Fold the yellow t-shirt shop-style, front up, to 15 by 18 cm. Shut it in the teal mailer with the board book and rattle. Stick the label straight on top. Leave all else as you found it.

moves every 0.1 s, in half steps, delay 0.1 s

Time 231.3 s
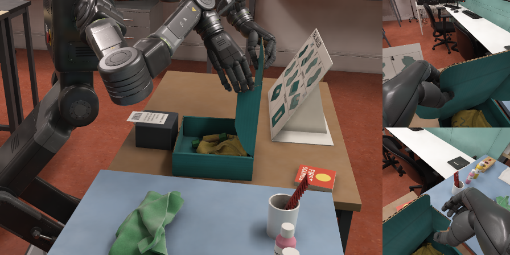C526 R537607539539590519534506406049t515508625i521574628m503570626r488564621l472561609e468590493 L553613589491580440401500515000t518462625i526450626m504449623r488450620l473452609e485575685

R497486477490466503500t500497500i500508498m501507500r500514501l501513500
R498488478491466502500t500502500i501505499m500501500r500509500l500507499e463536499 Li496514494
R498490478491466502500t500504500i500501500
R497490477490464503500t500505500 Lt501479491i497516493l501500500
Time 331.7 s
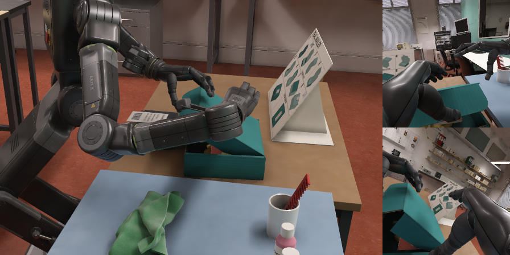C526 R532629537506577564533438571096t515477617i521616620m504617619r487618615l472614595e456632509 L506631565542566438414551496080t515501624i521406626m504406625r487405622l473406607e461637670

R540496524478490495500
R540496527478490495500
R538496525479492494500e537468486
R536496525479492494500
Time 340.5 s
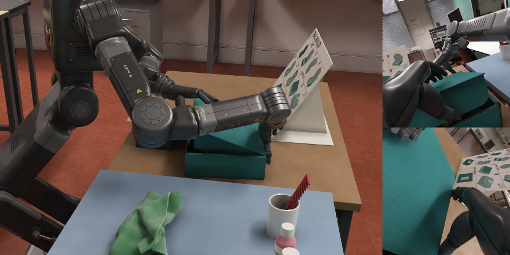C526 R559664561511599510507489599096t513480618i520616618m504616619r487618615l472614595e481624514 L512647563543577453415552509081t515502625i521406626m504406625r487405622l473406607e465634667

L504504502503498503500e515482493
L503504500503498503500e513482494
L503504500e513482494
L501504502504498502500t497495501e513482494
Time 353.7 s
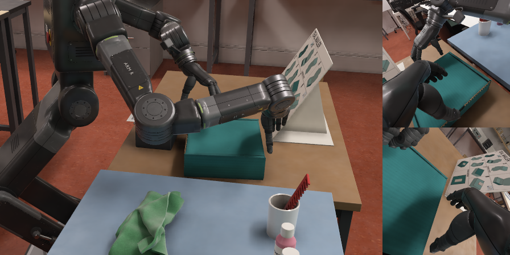C526 R560656561511599510509489599096t515491624i521604625m504599625r487598622l473598606e483621513 L510642572490592461407505537079t515500625i521406626m504406626r487405622l473406607e480609679

R500498503t500511500i500490500m500488500r500488500l500489503 L501498504
R503498510t500511500i500489500m500488500r500488500 L503498507 B498499498
R508498517500498500500t500511500i500488500m500494500r500495500l500492501 L508498514500498500500 B496498496
R512498521t500511500i500488500m500495500r500495500l500495500 L509498518500496500500 B494498494
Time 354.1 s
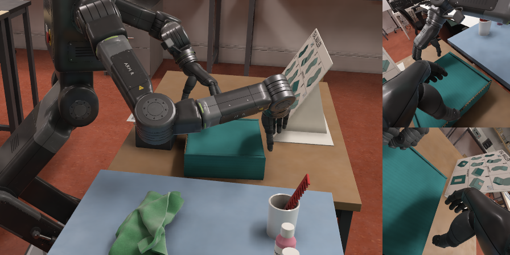C526 R560656561510599510509489599068t515504625i521590625m504584625r488583622l473586609e483621513 L510642573489592461407505537079t515500625i521406626m504406626r487405622l473406607e480609679

R516496526500496500500t500503500i500499500m500499500r500499500 L512496521 B493497492
R518496535t500514499i500494500m500494499r500498500l500498500 L517496527500496500500 B491496491
R524496540500496500500t500501500i500497500m500497500 L524498532500496500500 B489496489
R527498543500494500500t500504500i500497500m500499500 L525500534500496500500 B488496488
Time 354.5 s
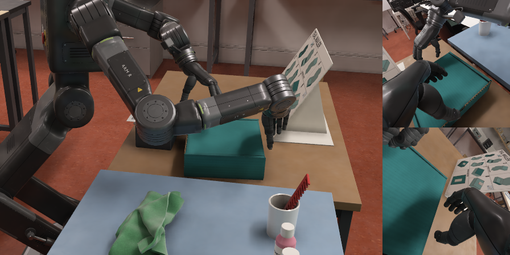C526 R560656561510599510509489599051t515515624i521582625m504580625r488581622l473582609e483623514 L510642573489592461407505537079t515500625i521406626m504406626r487405622l473406607e479609679

R530496547500494497500t500497500i500499500m500501501 L526498538500494500500 B488495487
R533496553500494497500 L529498543500494500500 B487494486
R533498553500494500500 L531498542499494498500 B486494485
R534498555500494500500 L532498543499494498500e499490531 B485494485
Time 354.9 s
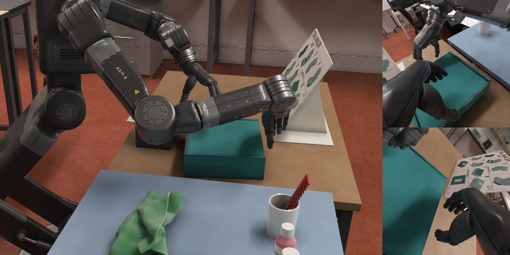C526 R560656561510599510509489599050t515515624i521580625m504580626r488580622l473582609e483624515 L510642573489592461407505537079t515500625i521406626m504406626r487405622l473406607e476609678

R535496556499494498500 L531498545500492500500 B485494485
R535494556499494498500 L532496546502492499500 B485494484
R535496556500494500500 L532498546500494500500 B485494484
R533496553502494499500 L531498542500494500500 B486494485
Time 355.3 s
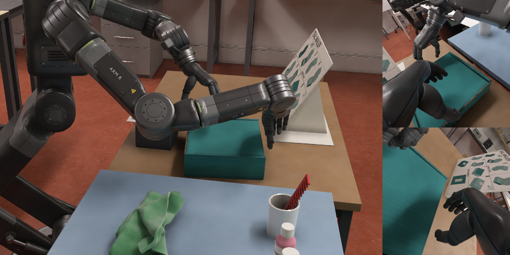C526 R560656561510599510509490599051t515514624i521580625m504580626r488580622l473582609e482622518 L510642572490592461407505536079t515500625i521406626m504406626r487405622l473406607e474608678

R531496552500494497500 L531498542500494500500 B486495486
R530498547499494498500 L529496539500494500500 B487495487
R526496546 L524496537 B488495488
R524496540500496500500 L521498532500496500500 B489496489
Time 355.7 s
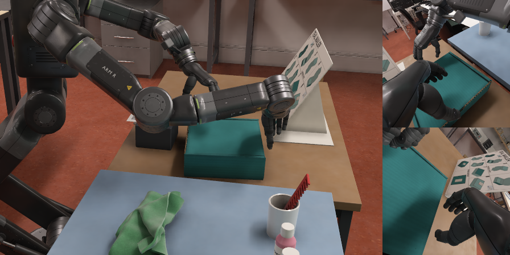C526 R560656561510599510509489599051t515514624i521580625m504580626r488580622l473582609e481620521 L510642573489592461407505537079t515500625i521406626m504406626r487405622l473406607e470607677

R519498533 L520498528500496500500 B491497490
R517496530499496498500 L514498524500496500500 B493497492
R514496524 L512498518 B494497494
R510498515 L508498514 B496498496
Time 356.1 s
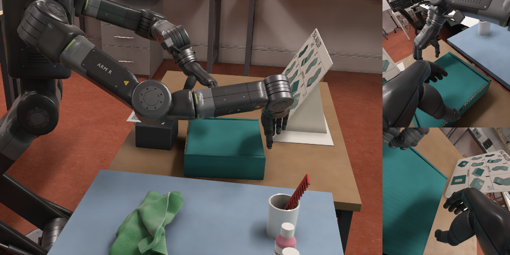C526 R560656561510599509509490599051t515514624i521580625m504580626r488580622l473582609e480616524 L510642573489592461407505537079t515500625i521406626m504406626r487405622l473406607e468607676

R503498510 B498499497
hold
hold
hold
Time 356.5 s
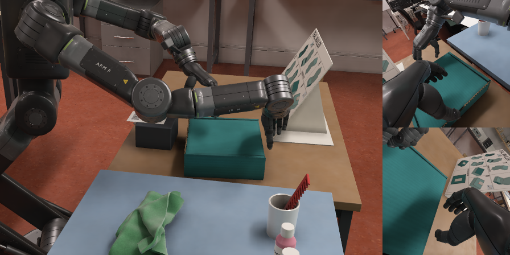C526 R560656561510599509510490599051t515514624i521580625m504580626r488580622l473582609e480615525 L510642572489592462407504537079t515500625i521406626m504406626r487405622l473406607e468607676

R497496500 L497498503
hold
hold
L498498501
L498498501499498498500
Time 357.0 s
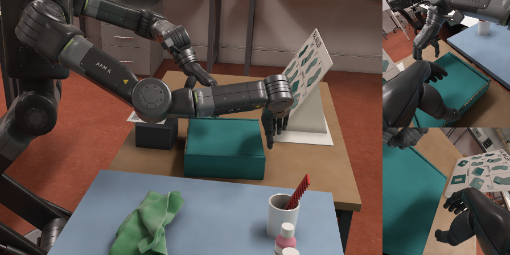C526 R560656561510599509510490599051t515514624i521580625m504580626r488580622l473582609e480615525 L510642572489592462407504537079t515500625i521406626m504406626r487405622l473406607e468607676

hold
L497498503500500500500
L498498501500500500500
R498490501
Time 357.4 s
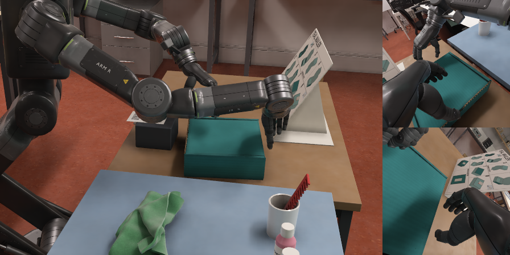C526 R560656561510599509510490599051t515514624i521580625m504580626r488580622l473582609e480615525 L510642572490592461407505537079t515500625i521406626m504406626r487405622l473406607e468607676

R496480501501502502500
R494468499503504500500
R493460498504504502500
R492458496504504502500
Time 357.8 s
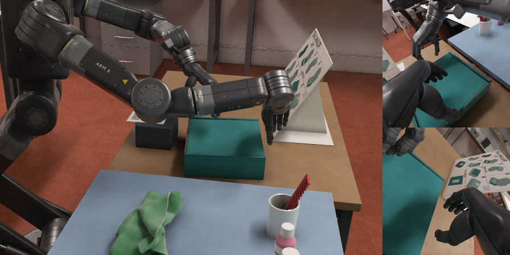C526 R560652560510599510512488599051t515514624i521580625m504580626r488580622l473582609e480615524 L510642572490592461407505537079t515500625i521406626m504406626r487405622l473406607e468607676

R489458496504504502500
R487464493504508502500
R483468488505510503500
R478474482505512503500
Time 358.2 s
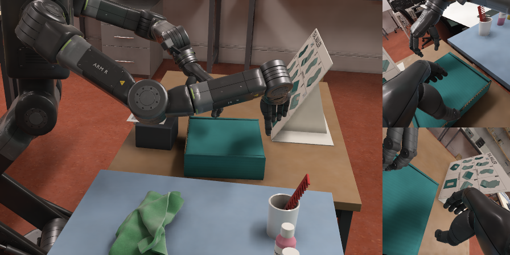C526 R558645559509599513516486598051t515514624i521580625m504580626r488580622l473582609e479615520 L510642572490592461407505537079t515500625i521406626m504406626r487405622l473406607e468607676

R473474476505512503500
R467476472505512503500
R466476468504514502500
R464480468504514502500
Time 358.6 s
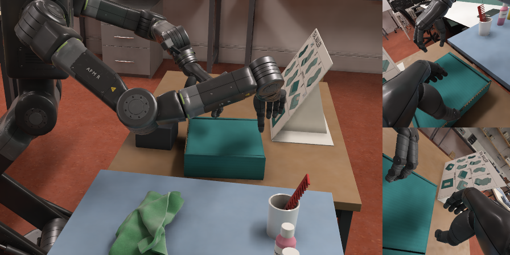C526 R552640554508598516525482595051t515514624i521580625m504580626r488580622l473582609e474617513 L510642572490592461407505537079t515500625i521406626m504406626r487405622l473406607e468607676

R462482466505512503500
R464484468505512503500
R465486469505514503500
R465490472505516503500
